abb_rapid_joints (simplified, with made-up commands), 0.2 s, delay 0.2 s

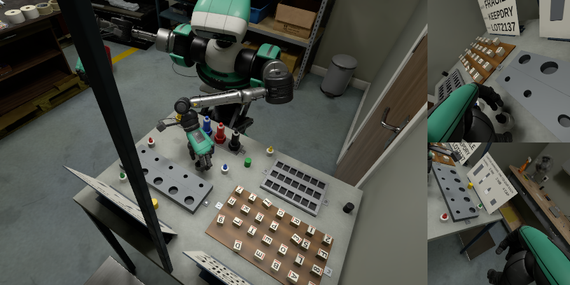R joints 133 71 -87 97 101 -80 4, 549 -309 1062, 0 0 -100, 90 43 0, 17, tips 15 24 124, 15 69 125, 6 43 74, -10 40 66, -22 39 60. L joints 128 23 -110 90 81 -101 126, 589 128 895, 1 0 -100, -42 -91 0, 46, tips 15 -16 125, 24 -77 125, 7 -78 125, -10 -40 66, -21 -39 60. Torso joints 138. Base. Camera 1084 399 1639, -61 -26 -75, -43 90 3
T_ROB_R: MoveAbsJ [133.3,70.7,-87.1,97.2,101.0,-80.2,4.3], v10, fine, tool0;
T_ROB_R: g_MoveTo 16.8;
T_ROB_R: Set_thumb [15.1,24.5,124.5];
T_ROB_R: Set_index [15.5,69.2,125.4];
T_ROB_R: Set_middle [6.1,43.5,74.3];
T_ROB_R: Set_ring [-10.2,40.1,65.8];
T_ROB_R: Set_little [-21.7,38.7,59.7];
T_ROB_L: MoveAbsJ [128.2,23.3,-110.4,90.1,80.8,-101.5,126.1], v10, fine, tool0;
T_ROB_L: g_MoveTo 46.5;
T_ROB_L: Set_thumb [15.3,-15.8,124.5];
T_ROB_L: Set_index [23.9,-77.0,125.2];
T_ROB_L: Set_middle [6.5,-77.6,125.2];
T_ROB_L: Set_ring [-9.9,-39.7,66.1];
T_ROB_L: Set_little [-21.3,-39.1,59.9];
Set_torso [137.7];
Set_base [0.0,0.0,0.0];

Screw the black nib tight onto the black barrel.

T_ROB_R: MoveAbsJ [133.2,70.7,-87.2,97.2,101.0,-80.1,4.3], v10, fine, tool0;
T_ROB_R: g_MoveTo 17.0;
T_ROB_R: Set_thumb [15.2,24.2,124.5];
T_ROB_R: Set_index [15.4,69.0,125.3];
T_ROB_R: Set_middle [6.4,43.6,74.6];
T_ROB_R: Set_ring [-10.3,40.3,65.4];
T_ROB_R: Set_little [-21.4,38.7,59.7];
T_ROB_L: MoveAbsJ [127.7,23.0,-111.9,90.5,80.7,-100.0,127.1], v30, fine, tool0;
T_ROB_L: Set_thumb [15.4,-15.8,124.6];
T_ROB_L: Set_index [23.8,-77.6,125.3];
T_ROB_L: Set_middle [6.5,-77.8,125.2];
T_ROB_L: Set_ring [-9.9,-39.7,66.0];
T_ROB_L: Set_little [-20.9,-39.8,59.5];
Set_base [0.0,0.2,0.0];
